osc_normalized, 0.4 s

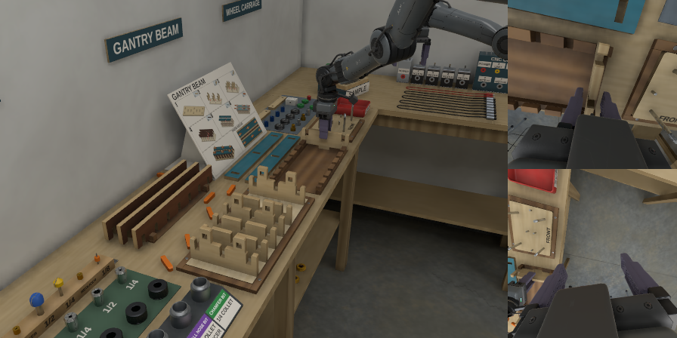R 534 -197 1125, 0 0 -100, -43 -90 0, 94. L 539 145 912, 0 0 -100, 64 -77 0, 32. Base. Camera -703 1037 1551, 80 -39 -46, -44 -90 -1

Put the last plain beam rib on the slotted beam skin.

[0.000, 0.000, 0.000, 0.000, 0.000, 0.000, -1.00, -0.001, -0.001, -0.022, -0.002, -0.004, 0.000, 0.99, 0.000, 0.000, 0.000]
